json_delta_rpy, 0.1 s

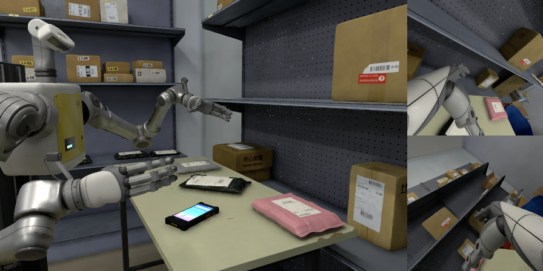R 437 -369 211, 75 65 7, 63 -75 23, 104, tips 9 -10 133, 25 112 135, 7 113 135, -11 113 131. L 613 206 286, 21 -91 -37, -94 -29 20, 104, tips 6 39 115, 25 -142 112, 7 -143 112, -11 -143 108. Camera 518 -982 370, 5 99 -15, 100 -5 -1

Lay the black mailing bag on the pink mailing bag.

{"left": {"position": {"x": 3.2, "y": -4.2, "z": -6.8}, "rotation": {"roll": 3.3, "pitch": 1.3, "yaw": 2.5}}}
